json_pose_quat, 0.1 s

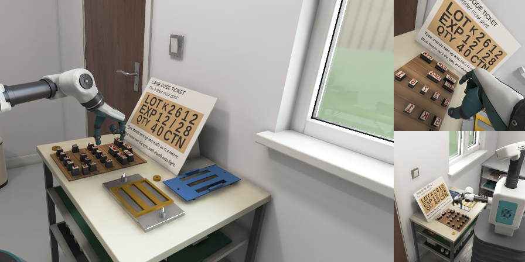R 406 -402 106, 0 0 -100, 97 -26 0, 45, tips 15 5 124, 16 86 125, 7 44 75, -10 40 66, -21 39 60. Base. Camera -153 -1079 458, 80 50 -33, 55 -83 11
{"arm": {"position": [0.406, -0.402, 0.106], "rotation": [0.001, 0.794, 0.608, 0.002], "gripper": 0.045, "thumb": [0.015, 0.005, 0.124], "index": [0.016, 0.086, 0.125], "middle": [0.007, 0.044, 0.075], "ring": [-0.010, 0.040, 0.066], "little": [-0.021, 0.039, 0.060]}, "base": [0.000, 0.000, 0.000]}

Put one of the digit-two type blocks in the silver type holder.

{"arm": {"position": [0.396, -0.406, 0.071], "rotation": [-0.002, 0.794, 0.608, -0.002], "gripper": 0.029, "thumb": [0.015, 0.017, 0.124], "index": [0.016, 0.075, 0.125], "middle": [0.006, 0.044, 0.075]}}
